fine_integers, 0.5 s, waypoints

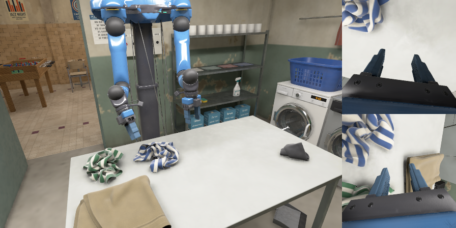R 568 -264 1020, 50 20 -84, 84 15 53, 46. L 561 46 1043, 7 4 -100, -32 95 2, 62. Base. Camera 1393 -415 1476, -85 35 -39, 39 92 -3
56781,-26409,102049,17480,21659,7088,4592,56114,4619,104259,-4944,30263,440,6170,0,0,0

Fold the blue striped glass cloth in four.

53224,-28490,98245,17274,24644,3149,4892,52889,-5639,102183,-2953,30951,118,5586,8,13,3
